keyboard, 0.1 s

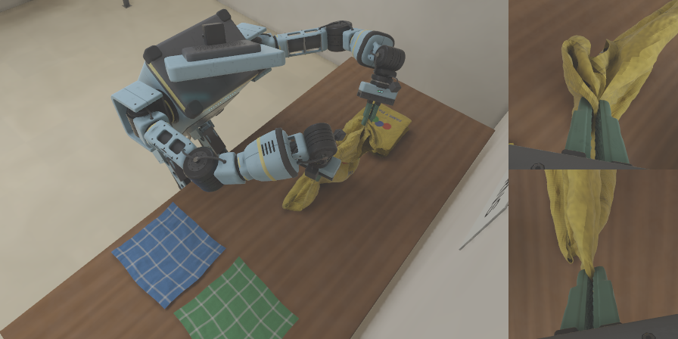R 213 860 642, 14 96 23, 85 0 -53, 3. L 404 860 868, -21 83 -52, -98 -15 14, 6. Base. Camera 1903, 3 79 61, 100 -4 0

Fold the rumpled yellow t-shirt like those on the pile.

R> x3 L> d1 w2 k1
